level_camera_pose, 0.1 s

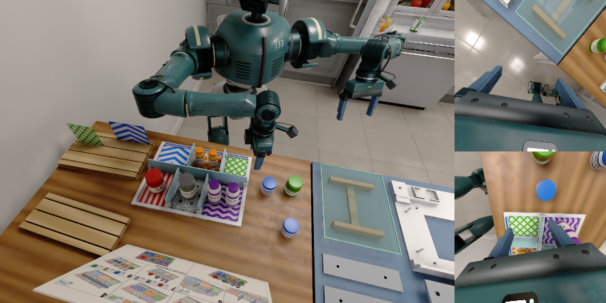R 111 577 440, -1 100 0, 7 0 -100, 72. L 469 526 595, 7 95 -29, -97 0 -23, 110. Base. Camera 710, 3 78 62, 100 -3 0
R528644360499600500507500400072 L617631399507595471403500477110 B500500500

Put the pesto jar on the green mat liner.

R541645355500600499507499400072
